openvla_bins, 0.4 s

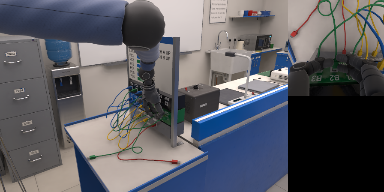R 59 106 1157, 18 82 54, -57 -36 74, 6, tips 0 -17 159, 15 9 161, -15 14 161. Base. Camera 1464, -2 -94 -34

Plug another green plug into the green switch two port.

132 129 131 128 128 128 0 128 128 128 128 128 128 128 128 128 128 128 128
